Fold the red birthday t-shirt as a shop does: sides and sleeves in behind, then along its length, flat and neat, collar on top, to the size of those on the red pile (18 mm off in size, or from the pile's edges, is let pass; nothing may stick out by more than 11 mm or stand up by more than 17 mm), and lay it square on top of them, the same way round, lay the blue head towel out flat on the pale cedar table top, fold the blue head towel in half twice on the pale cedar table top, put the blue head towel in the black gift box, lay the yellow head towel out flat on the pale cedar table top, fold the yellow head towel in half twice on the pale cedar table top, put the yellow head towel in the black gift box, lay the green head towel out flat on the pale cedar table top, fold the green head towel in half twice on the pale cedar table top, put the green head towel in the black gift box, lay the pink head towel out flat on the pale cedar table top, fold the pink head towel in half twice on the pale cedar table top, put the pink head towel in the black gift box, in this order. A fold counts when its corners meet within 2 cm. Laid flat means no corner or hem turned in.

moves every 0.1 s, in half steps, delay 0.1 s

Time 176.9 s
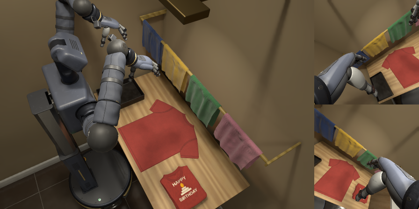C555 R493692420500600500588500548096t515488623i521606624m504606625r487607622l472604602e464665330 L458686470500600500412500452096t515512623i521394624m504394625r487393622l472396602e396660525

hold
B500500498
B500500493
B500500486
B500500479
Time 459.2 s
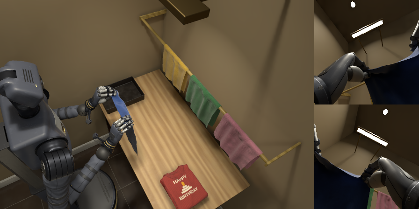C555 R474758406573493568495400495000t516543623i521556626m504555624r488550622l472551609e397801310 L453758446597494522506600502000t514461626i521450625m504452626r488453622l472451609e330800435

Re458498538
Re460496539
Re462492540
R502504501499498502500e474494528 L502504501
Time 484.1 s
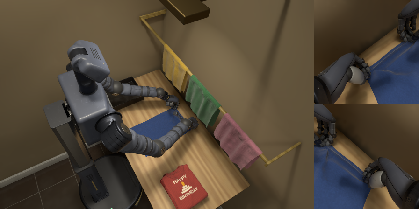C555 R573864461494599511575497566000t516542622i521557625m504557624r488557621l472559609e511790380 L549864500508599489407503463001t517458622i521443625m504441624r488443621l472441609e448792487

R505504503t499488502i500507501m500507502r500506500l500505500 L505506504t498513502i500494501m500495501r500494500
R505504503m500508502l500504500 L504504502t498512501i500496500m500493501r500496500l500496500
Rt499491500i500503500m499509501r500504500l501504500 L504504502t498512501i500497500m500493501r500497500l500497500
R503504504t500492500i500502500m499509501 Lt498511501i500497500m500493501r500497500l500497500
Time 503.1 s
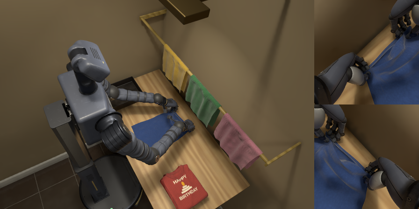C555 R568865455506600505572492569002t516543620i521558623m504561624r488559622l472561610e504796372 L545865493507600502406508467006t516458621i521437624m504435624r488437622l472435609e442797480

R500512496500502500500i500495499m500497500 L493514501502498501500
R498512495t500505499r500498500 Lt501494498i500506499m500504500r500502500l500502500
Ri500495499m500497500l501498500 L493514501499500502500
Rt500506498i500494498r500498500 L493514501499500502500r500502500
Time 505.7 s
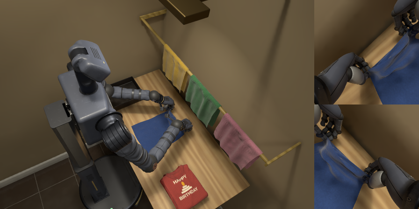C555 R560852448503600503572496569000t516544622i521558625m504555624r488552622l472554610e499799360 L536853489504600502406504467002t516456621i522439624m504439624r488441622l472440609e430799487

R464470477498500504500t501510496 L464470479
R464472477i500490496r500499500l500499500 L464472479t500494498
R464476477497500501500m500496498 L464474479
R464476479 L462476478i499507498
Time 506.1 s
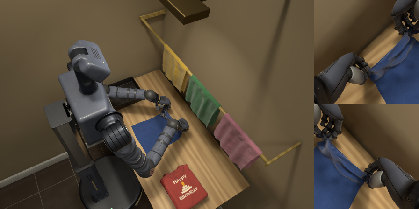C555 R552846443502600502573497569000t516543622i521557626m505555625r488551622l472553610e495800354 L528846484503600501406503467001t516456621i522439624m504439624r488442622l472440609e423800486

R460476477 L460476477499500502500
R461478475 L460478477t501493497l500501500
R461482475 L460482477
R461488475 L460488477
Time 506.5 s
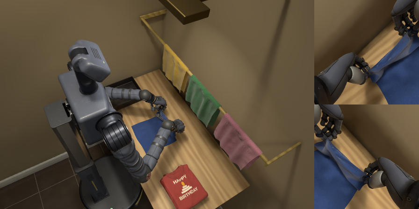C555 R545842439502600502573497569000t516544622i522557625m504555625r488550622l472552610e492801349 L521842479502600501406502467001t516456621i521439625m504439624r488442622l472440609e417801486

R461496475 L460496477
R463504476500500500500 L460504477
R462512478 L462510478
R462518478 L462516478501500498500e463500494
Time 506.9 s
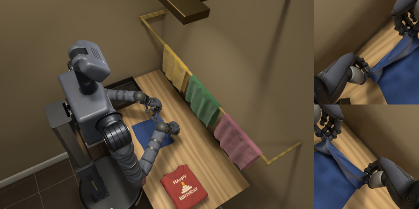C555 R536840434502600502573497569000t516544622i522557625m504555625r488550622l472552610e486801343 L512841474502600501406502467001t516456621i521439625m504439624r488442622l472441609e410802484

R463522476 L464524479
R464528477501500498500 L464528479
R469530481 L467530480
R474526484 L474528486
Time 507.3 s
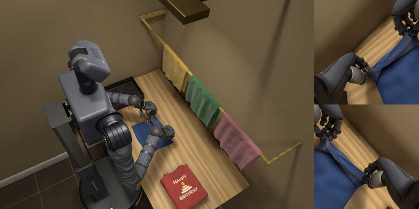C555 R528846429503600502573496569000t516544622i522557625m504555625r488550622l472552610e477801336 L503846469503600501406503467001t516456621i521439625m504439624r488442622l472441609e400802481

R481522489 L482522492
R488516492 L487516494501500498500
R495508497 L495508497
hold
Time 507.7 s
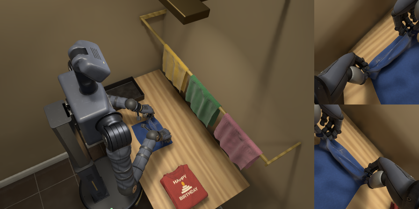C555 R524850426503600502573496569000t516544622i522557625m504555625r488550622l472552610e474800334 L500850467504600501406504467001t516456621i521439625m504439624r488442622l472441609e397802479

hold
hold
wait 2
Re523492489
Re547486480
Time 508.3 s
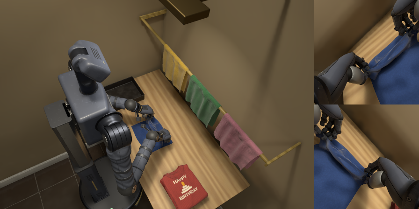C555 R524850426503600502573496569000t516544622i522557625m504555625r488550622l472552610e474800334 L500850467504600501406504467001t516456621i521439625m504439624r488442622l472441609e397802479

Re557482478
Re558480481
R501500498503500499500e545482484
R497502496504500497500e519490487 L496502500502500496500
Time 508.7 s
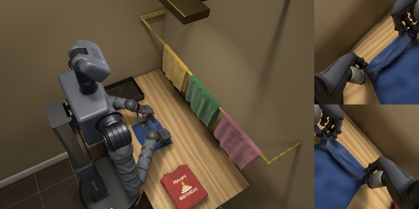C555 R524850427503600502573496569000t516544622i522557625m504555625r488550622l472552610e485797330 L500850467504600501406504467001t516456621i521439625m504439624r488442622l472441609e397801479

R493504497504500495500 L494504499503500493500
R491506496506502492500 L492504498504500491500
R489506495510502489500 L490506498504502486500
R485510495512502488500 L486510498505502485500
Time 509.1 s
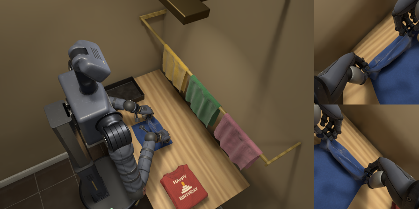C555 R523851426507600506573491568000t516544622i522557625m504555625r488550622l472552610e485796328 L499851466508600503406509467001t516456621i521439625m504439624r488442622l472441609e394801478

R483512494513502486500 L484512497506502483500
R481514493514502484500 L484514497507502481500
R481514493514502484500 L484514497507502481500
R481516493514502484500 L485514495507502481500
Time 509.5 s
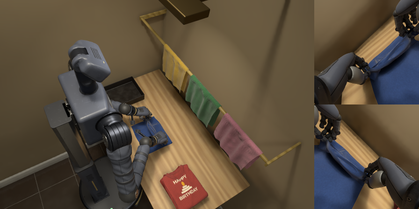C555 R520853425517597515572478565000t516544622i522557625m504555625r488550622l472552610e475796325 L497853466521598507407522469001t516456621i521439625m504439624r488442622l472441609e387800475

R484516492514504484500 L486516496507502481500
R481516493514502484500 L486518498505502480500
R481518493512502484500 L484518497505502480500e472492452
R481520493512502484500e418498524 L482518496507502481500e474492442
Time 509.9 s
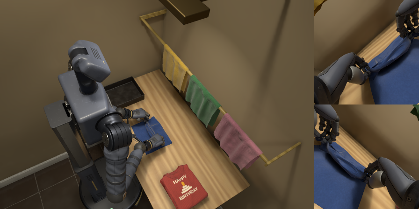C555 R517856424528593525570463561000t516544622i522557625m504555625r488550622l472552610e460796325 L494856465534593511411536472001t516455621i521439625m504439624r488442622l472441609e380798468

R481520493511502485500e431498525 L484518497507500481500e481494441
R483518494510502487500e447498524 L486518498505500485500
R485516495509502491500e469498514 L488516497503502488500e494496475
R488512497505500494500e500498500 L491514496502502492500e496498505
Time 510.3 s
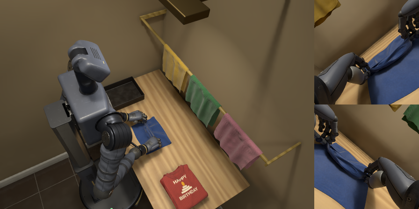C555 R513860423538587532566450556000t516544622i522557625m504555625r488550622l472552610e444796330 L491860464547587514417549475001t516455621i521439625m504439624r488442622l472441609e375797456

R494508499504500495500e515500492 L495508497503502495500e500500520
R500502500502500496500 L500502500502500496500e500500513
R500500500
hold
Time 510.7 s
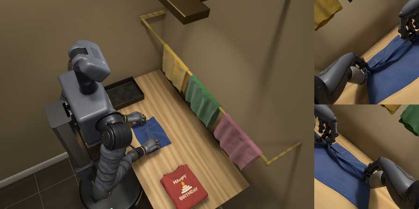C555 R511862423541585534565447555000t516544622i522557625m504554625r488550622l472552610e446796329 L490862464550585515418553476001t516455621i521439625m504439624r488442622l472441609e375797458

hold
hold
R502498501t500509497m500497499 L502498501
R503498504t500502499i499495498m500500499r499504500l500504500
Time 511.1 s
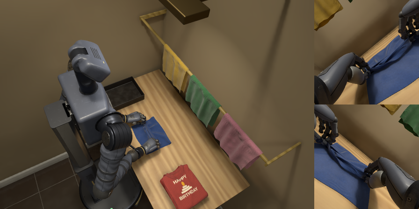C555 R511862423541585534565447555000t516544622i522557625m504554625r488550622l472552610e446796329 L490862464550585515418553476001t516455621i521439625m504439624r488442622l472441609e375797458

R503498504t499494501i499500499m500503500r500508500l499508500 L504496502
R504496502t499490502i499503500m500506500r500508500l500508500 L504496502t500494498
R504496502t499487502i499506500m500507501r500508500l500506500 L504496502t500498500i500505499m501502500r500499500l500499500
R503496504t500491502r500506500l501506500 L504498502t499508502i500501500m500499500r500495500l500495500
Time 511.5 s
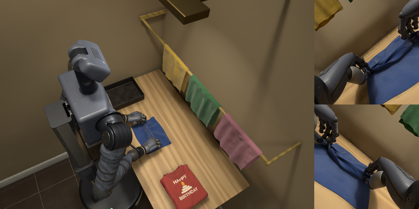C555 R512861423541585534565447555003t515539623i521557625m504557625r488557622l472559609e446796330 L491861464550585515418553476001t516455621i521439625m504439624r488442622l472441609e376797457

R503496504t500494500i500505500m500504500r500506500l500506500 L504498502t499514503i500497501m500497501r500493500l500493500
R503498504t500497500m500504500r500505500l500506500 L504498502t499515503i500495501l500494500
R503498504t500496500i500504500m500504500r500505500l500505500 L504496500t500511502i500493501m500495501r500495500l500494500
R503496504i500504500m500504500l500504500 L504496500i500496500m500497500l500497500
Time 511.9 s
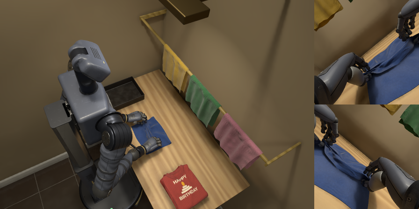C555 R513861424541585534565447555019t515530624i521564625m504564625r488564622l472566610e445796331 L492861464550585515418553476015t515467624i521437625m504437625r488436622l472435609e376797457

R503496504t500496500i500504500m500504500r500504500l500504500 L504496502500502500500t500505500i500495500m500495500r500495500l500495500
R503498504t500497500i500503500r500503500l500503500 L504498502t500502500i500498500m500498500r500498500l500498500e502502514
R503498504t500495500i500504500m500504500r500504500l500504500 L504498502t500505500i500495500m500495500r500495500l500495500
R503496504r500503500l500504500 L504498502t500503500i500498500m500498500r500498500l501497500
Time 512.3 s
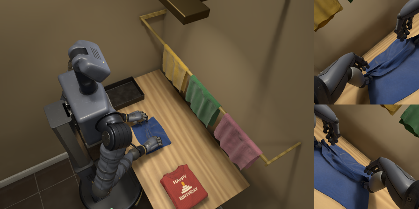C555 R513860425541585534565447555029t515525624i521569625m504569625r488570622l472571610e445796332 L493860465551585515418553477028t515474625i521432626m504432625r488431622l472429609e376797458

R504496502t500495500i500505500m500505500r500505500l500505500 L504496500t500506500i500495500m500494500r500494500l501494500
R504498502e508502497 L504496500t500503500i500498500m500498500r500498500l500498500
R504498502t500495500i500505500m500505500r500505500l500504500 L504496500t500506500i500494500m500494500r500494500l500495500
R504496502 L504498502
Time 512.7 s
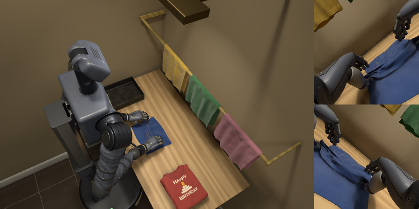C555 R514859425541585534565447555038t515520624i521574625m504574625r487574622l472576610e445796332 L493859465551585515418553477037t515479625i521427626m504427625r488426622l473424609e377797457

R501498503
hold
hold
hold
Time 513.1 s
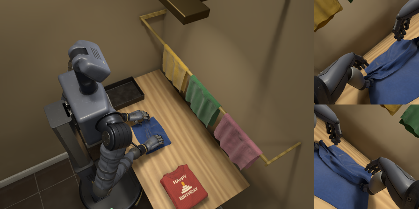C555 R514859426541585534565447555045t515517624i521577625m504577625r487577622l472579610e445797332 L494859465551585514418553477045t515483625i521423626m504423625r488422622l473421609e377798456

R496494498i500499500m500499500r500499500 L497494496t500499500i500501500m500501500r500501500e494498508
R491490496t500502500i500501500m500499500r500497500l500498500 L491488496t500497500r500503500l500502500e490494513
R489484495499500502500t501507500i500498500r500494500l500495500e486492491 L489484495t500498500i500502500m500502500r500502500e486492507
R492482494498500504500t500504500i500497500m500497500r500497500l500498500e486492491 L491482496498500504500t500496500i500504500m500504500r500504500l500504500e487494500
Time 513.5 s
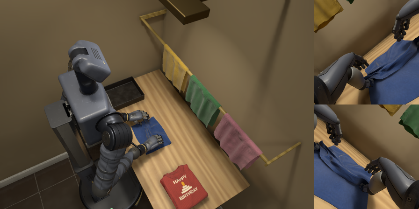C555 R513858425541585534565447555044t515518624i521577625m504576625r487576622l472578610e443796331 L493858464551585515418553477043t515482625i521424626m504424625r488424622l473422609e375797458

R500482496496500509500t500503500i500498500m500499500r500496500l501496500e491496496 L498482499496500509500t500495499i500503499m500502499r500506500l500505500e493498510
R507480499492500512500t500508498i500495499m500496499r500497500l501496500e514500489 L505480503494500513500t500498500i500503500m500503500r500502500l500502500e503500532
R511480505491500514500t500499500i500499500m500499500 L509480504493500515500t500496500i500503500m500501500r500505500l500505500
R515482507488500516500t500503499i500498500m500499500r500498500 L513482506493500519500t500499500i500503500m500503500r500501500l500501500
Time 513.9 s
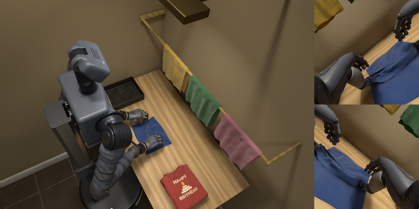C555 R513854424536588531568452556036t515523624i521574625m504574625r488571622l473573610e443795330 L492854464546588512416547475036t515478624i521427625m504427625r488429622l473426609e374796461

R517484506485500522500t500500501i500498501m500497501r500498500l500498500 L516484508492500523500t500496499m500501499r500503500l500503500
R519486507485498524500i500496500m500495500 L516486508489502524500t501490498i500505499m500503499
R517490506487498523500t500502501i500496500m500495500r500496500l500496500 L515490507489502524500t500496500i500505500m500504500r500504500l500504500
R515494507489500519500t500503500i500495500m500495500r500497500 L515494507491500520500
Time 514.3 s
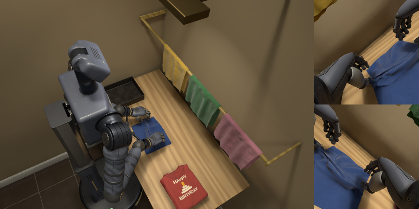C555 R516851425523595522573468560030t515525624i521570625m504570625r488569622l473570610e462796325 L495851465532595507409533473028t515473624i521431625m504429624r488431622l472429609e381797476

R514498509491500515500t500505500i500496500m500495500r500495500l500496500 L514498504492500518500t499500501i500503501m500503501r500505500l500505500
R514500509491500515500i500496500m500495500r500497500 L514500504492500516500t500498500i500503500m500504500
R515502507491500515500i500499500m500499500r500496500l500496500 L514500504493500515500t500497500i500505500m500504500r500505500l500505500
R515504507491500514500t500507498i500496499m500498499r500497500 L515504505493500515500t500496500m500505500
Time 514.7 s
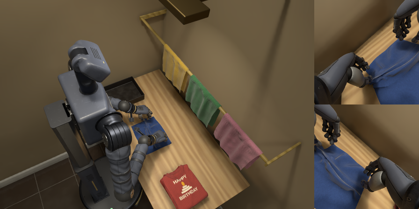C555 R519850427509599514576484563019t515530624i521565625m504564625r488563622l473566610e475798328 L497850467517599500406516471020t515470624i521436625m504434625r488437622l472435609e390798485

R514504509491500514500t500505500i500496500m500495500r500496500l500496500 L515506505493500515500i500505500m500504500r500504500l500504500
R511506510494500513500m500495500 L514506504494500513500t500497500i500503500m500505500
R507506508495500511500i500497501m500496501r500497500l500497500 L512506503495500511500m500501500r500502500l500502500
R505506504495500506500i500499500m500499500 L508506502496500509500t500493498i500504498m500502499
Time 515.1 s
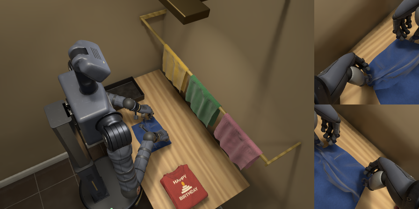C555 R521852428499600509577495563010t515535624i521561625m504559625r488559622l473562610e480798331 L500852467507600496404506471011t515467624i521442625m504440625r488441622l472439609e397799487

R505504504497500505500t500506498i500497499m500498499r500499500 L506504501497500505500t500499500i500502500m500501500
Rt500501500i500499500m500499500 L504502502t500494498i500504499m500502500
Rt500505498i500497499m500498499 Lt501490496i500506498m500503499
Rt501509497i500494498m500497499 Lt500500501i499500500m501500500
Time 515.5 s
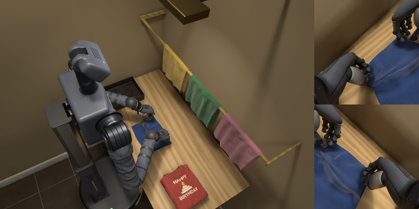C555 R522853429496600507577499563005t515538623i521559625m504558625r488558622l473560610e482799333 L501853468504600494404502471005t515463623i521444625m504441625r488442622l472440609e399799487

Rt501514495i500492497m500496498 Lt500497500i500501500m500501500
Rt501510496 Lt500506502i500497501m500499501
R501504498498500499500t500503499i500498500m500499500 L500504500t500497499i500501500m500502500
R499508497t499491503i500503502m500504502 L498508499t500504502i500497501m500500501
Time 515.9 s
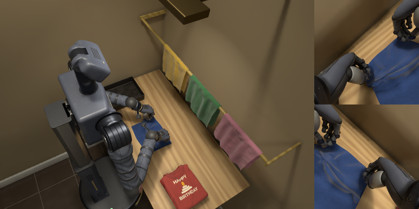C555 R522853429496600507577499563000t516545621i521555624m504554623r488558622l473560610e482799333 L501853468504600494404502471002t515461623i521445625m504442625r488442622l472440609e399799487

R496512498 L499512497501500503500t500503501
R494516499498502499500m500503501 L501514498
R493520497t500497501 L501518498
R491522496498500499500 L500522500502500501500
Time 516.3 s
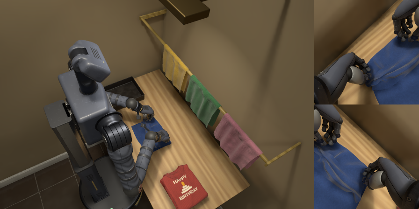C555 R521856428497600505578499563006t515537624i521558626m504558625r488558622l473560610e480799333 L501855468503600495404501471006t515464624i521443625m504442626r488442622l472440609e399800486

R492522494496500498500 L500524500
R493522497 L500522500502498501500
R495520497498500499500 L500520500502498501500
R495516497498500499500 L498518499502500501500
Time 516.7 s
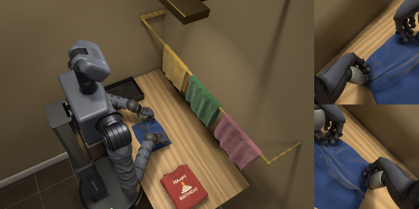C555 R519860427498600504578499563006t515536624i521558626m504558625r488558622l473560610e478800334 L501860467502600496404501470006t515464624i521443625m504442626r488442622l472440609e400800485

R496512498 L500512500
R498510499 L500508500
R498504499
hold
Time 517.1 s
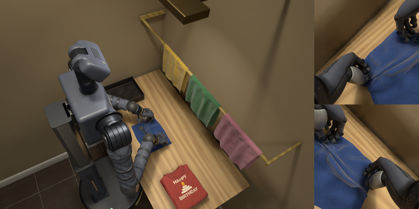C555 R519863427498600503578500563006t515536624i521558626m504558625r488558622l473560610e477800334 L501863468502600496404501471006t515464624i521443625m504442626r488442622l472440609e400801484

hold
hold
hold
L500502500
R500502500 L500504500
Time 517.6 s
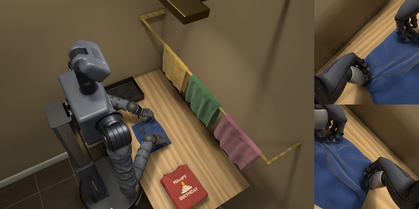C555 R518863427498600503578500563006t515536624i521558626m504558625r488558622l473560610e477800334 L501863467502600496404501470006t515464624i521443625m504442626r488442622l472440609e400801484

L500504500
R500502500 L500504500
R500502500 L500504500
R500502500
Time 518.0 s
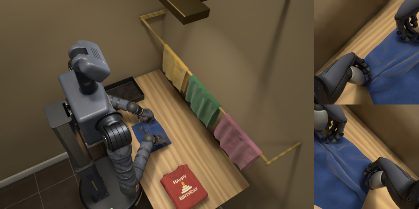C555 R518863427498600503578500563006t515536624i521558626m504558625r488558622l473560610e477800334 L501864467502600496404501470006t515464624i521443625m504442626r488442622l472440609e400801484

R500502500 L500504500
Lm500500499
R500502500
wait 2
Rt501497500i500502499m500503500r500503500l500502500 Lt500502501i500497500m500497501r500498500l500498500
R499502497 L496504500t500503501
R497502496t501494500i500504500m499506501r500504500l500505500 L494504499t500506501i500495500m500496501r500496500l500496500
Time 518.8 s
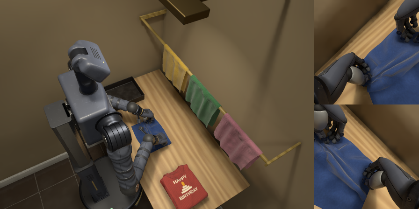C555 R518864427498600503578500563007t515536624i521558625m504558625r488558622l473560610e477800334 L501864467502600496404501470007t515464624i521443625m504442625r488441622l472439609e400801484

R495502496t500494501r500503500 L492504498t500507500m500496500
R495502496t500491501i500505501m499508501r500504500l500505500 L492504498t500509500i500496500m500495500r500496500l500496500
R495502496t500492500 L492504498t500510500i500497500m500494500r500497500l500497500
R495502496t500491500i500505500m500509501r500504500l500504500 L494504499t500512501i500496500m500493500r500496500l500496500
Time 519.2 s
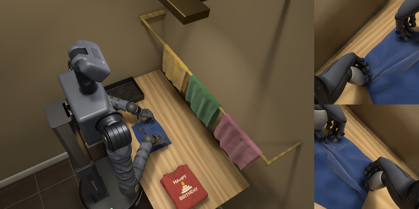C555 R518864426498600503578500563016t515531624i521562625m503562625r488563622l472565610e477800333 L500864467502600496404501470014t515467624i521438625m504438625r488437622l472435609e399801484

R495502496t500492500r500503500 L494504499t500511501i500496500m500493500r500496500l500496500
R495502496t500491500i500505500m501507500r500505500l500505500 L494504499t500513501i500495500m500491501r500495500l500495500
R495502496t499492500 L492504498t500511501
R497502496t499491500i500505500m501507500r500505500l500505499 L492504498t500512500i500495500r500495500l500495500
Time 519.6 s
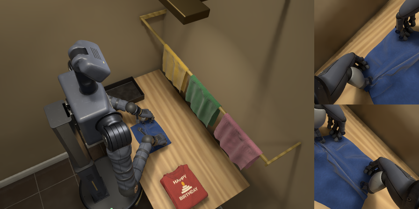C555 R516864425498600503578500563031t516523624i521568626m504571625r488569622l472571610e475799332 L499864467502600496404501470031t515477624i521432625m504429625r488431622l472429609e398801483

R497502496 L492504498m500499500
R497502496t499492500i500504500m500507500r500505500l500504500 L492504498t499511500i500495500m500497500r500495500l501495500
R495502496i500503500 L492504498i500497500
R495502496t499493500i500504500m499507500r500505500l500504500 L492504498502500501500t499509500i500496500m500494500r500496500l500496500
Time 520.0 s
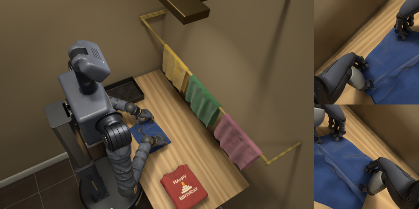C555 R516864425498600503578500563042t516517624i521573626m505576625r487573622l472575609e475799332 L498864466502600496404501470041t516483624i521427625m504427625r488427622l472425609e397801483

R495502496r500503500l500503500 L492504498t499507500m500494500l500497500
R495502496t499492501i500505500m500506501r500504500l500505500 L492504498t498509500i500495500m500492500r500494499l500495500
R495504496t498494501 L491504500t498507500l500497500
R495504496t498493501i500505500m500505501r500505500l500505500 L491504500t498508500i500495500m500493500r500495500l500496500
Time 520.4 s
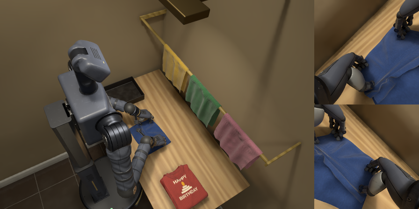C555 R515864424498600503578500563052t516512624i521577626m504582625r487578622l472580609e474799331 L496864466502600497405501470052t516489624i521423625m504420625r488423622l473420609e396800483

R496504494t498494500 Lr500496500l500497500
R496504494t497494500 L494506499t497505500
L494506499m500499500r500497500
Rt498504500i500497500m500499500r500495500l500495500 Lt499494500i500503500m500501500r500503500l500504500
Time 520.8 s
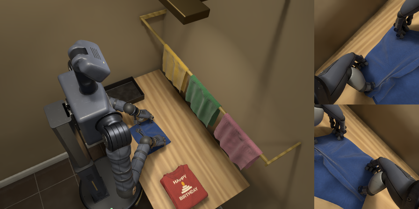C555 R514864423498600503578500563058t516510625i521582626m504585625r487582622l472585609e474799330 L496864466502600497405501470060t516492624i521418625m504415625r488418621l472416609e395800483

Rt499512499i500494499m500496499 Lt500486500i500507500m500503500r500504500
Rt500518498i500491499m500494499 Lt500481498i500510499m500505500l500504500
Rt500517497i500492499m500494499r500497500l500498500 Lm500505500r500504500l500503500
Rt500510499m500495500r500496500l500495500 L501506503500500500500t500490499i500505499m500506500r500505500l500505500
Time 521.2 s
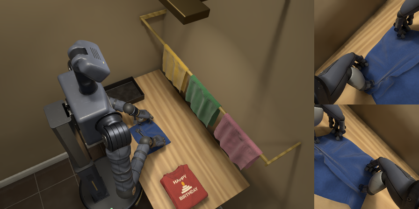C555 R514864423498600503578500563046t516518624i521576625m504582625r487578622l472580609e473799330 L495864465501600497405500470046t516482624i521425625m504417625r488421621l472420609e395800483

Rt499503500i500497500m500495500r500494500l500494500 L501504503t500498500m500505500r500507500l500506500
Rt499498501r500494500l501494500 Lt500502501m500505500r500506500l500506500
Rm500497501r500495500l501495500 Lt499503501i500501501r500505500l500504500
Rm500498501r500496500 Ll500503500
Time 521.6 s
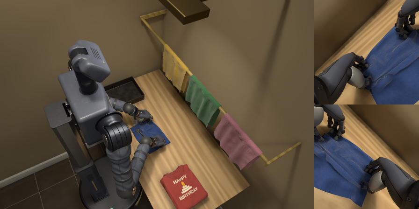C555 R514864423498600503578500563032t516527623i521570625m504576624r487571622l472573609e473799330 L495864466502600497405501470032t516474623i521430624m504423625r488429621l472427609e395800483

Rt499497501 Lr500502500l500502500
Rm500498500l500498500 Lm500502500r500502500l500502500
Rr500499500 Lt499503501l500502500
Rr500499500
Rl500499500 Lr500501500
Rt499497500r500499500 Li500501500m500502500l500501500
Lr500501500
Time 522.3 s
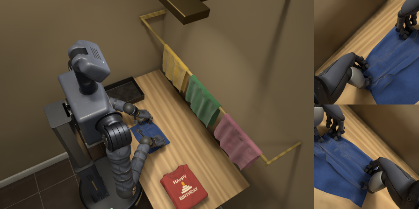C555 R514864423498600503578500563032t516526624i521570625m504575625r488567622l473569609e474799330 L495864466502600497405501470031t516475624i521430625m504425625r488433621l472431609e395800483

R500498500i500500501 L497500501
R498492499 L496494500r500501500l500501500
R500486500 L497488501t499501500
R500480500t500497501i500503500m500499500r500503500l500503500 L500480500
R500484500t500489501i500511500m500508500r500513500l500514500 L500482500
